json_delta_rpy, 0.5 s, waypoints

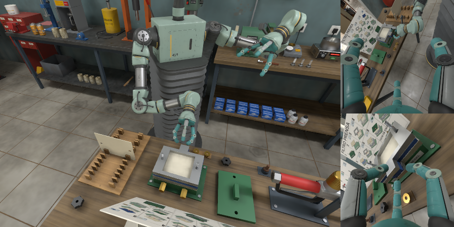R 539 -150 100, 78 -49 -39, -37 15 -92, 44, tips 0 -30 146, 27 15 147, -25 15 147. L 434 221 403, 14 -78 -61, -98 -18 0, 142, tips 0 82 147, 71 -41 147, -71 -41 147. Base. Camera 1038 -381 747, -72 24 -66, 32 95 0

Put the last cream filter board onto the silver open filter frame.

{"right": {"position": {"x": -33.5, "y": -150.4, "z": 61.5}, "rotation": {"roll": 31.5, "pitch": 15.9, "yaw": 9.5}, "thumb": {"thumb_x": 0.0, "thumb_y": 0.2, "thumb_z": 0.0}, "index": {"index_x": 0.5, "index_y": -0.3, "index_z": 0.0}, "middle": {"middle_x": -0.2, "middle_y": 0.5, "middle_z": 0.3}}, "left": {"position": {"x": 0.0, "y": -1.1, "z": 0.3}}, "base": {"forward": 0.2, "left": 0.1, "turn_left": 0.0}}
